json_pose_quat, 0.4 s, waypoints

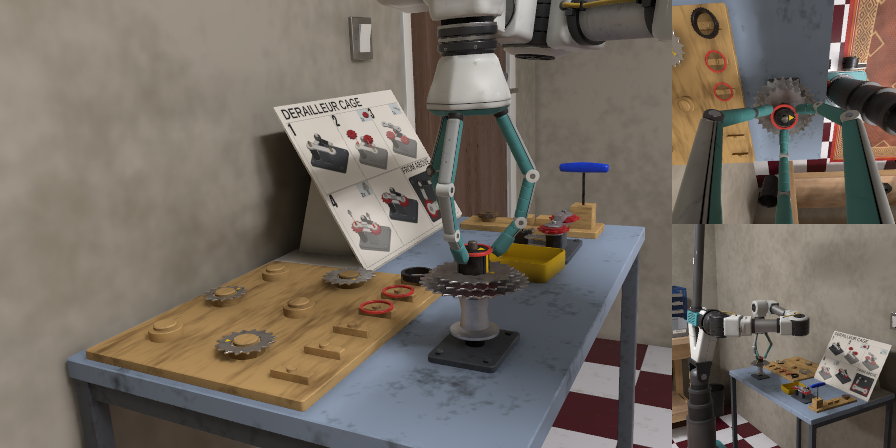R 352 -81 121, 0 0 -100, -84 54 0, 39, tips 0 -26 199, 23 13 199, -22 13 199. Camera 110 588 322, 51 -83 -23, -86 -51 -7
{"arm": {"position": [0.352, -0.081, 0.121], "rotation": [0.001, -0.478, 0.878, -0.001], "gripper": 0.039, "thumb": [0.000, -0.026, 0.199], "index": [0.023, 0.013, 0.199], "middle": [-0.022, 0.013, 0.199]}}

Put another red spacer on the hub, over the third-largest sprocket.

{"arm": {"position": [0.352, -0.080, 0.117], "gripper": 0.025, "thumb": [0.000, -0.021, 0.198], "index": [0.017, 0.010, 0.197], "middle": [-0.017, 0.010, 0.198]}}
